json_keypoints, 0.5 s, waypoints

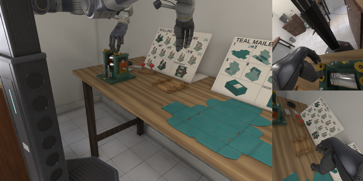R 375 -375 246, 0 0 -100, 94 35 0, 44, tips 15 17 124, 22 76 126, 4 76 126, -13 76 121, -27 78 109. L 378 -8 185, 0 1 -100, 98 22 1, 27, tips 16 -26 124, 24 -67 125, 7 -67 125, -10 -43 56, -22 -42 51. Base. Camera -405 -717 411, 74 54 -41, 59 -81 0
{"right": {"points": [374.6, -374.6, 366.5, 345.0, -385.6, 246.4, 404.6, -363.4, 246.5], "thumb": [15.0, 17.5, 124.2], "index": [21.5, 76.0, 125.7], "middle": [4.1, 76.1, 125.7], "ring": [-12.7, 76.3, 121.2], "little": [-27.4, 78.3, 109.0]}, "left": {"points": [377.3, -9.3, 305.4, 400.6, -3.3, 185.5, 355.2, -13.6, 185.2], "thumb": [15.6, -25.5, 124.4], "index": [23.8, -67.0, 125.3], "middle": [6.8, -67.1, 125.0], "ring": [-10.3, -43.3, 56.0], "little": [-22.0, -42.0, 50.6]}, "base": [0.0, 0.0, 0.000]}

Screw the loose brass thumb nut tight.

{"right": {"points": [374.8, -373.5, 367.0, 345.2, -384.7, 247.0, 404.7, -362.5, 247.0], "thumb": [15.2, 17.3, 124.2], "index": [21.5, 76.7, 125.6], "middle": [4.2, 76.2, 125.7], "little": [-27.4, 78.4, 109.0]}, "left": {"points": [377.9, -7.6, 305.2, 385.4, 17.2, 185.4, 370.6, -31.2, 185.1], "thumb": [15.7, -23.8, 124.3], "index": [23.7, -70.2, 125.4], "middle": [6.8, -69.0, 125.1], "ring": [-10.2, -40.8, 61.5], "little": [-22.0, -40.2, 57.5]}}
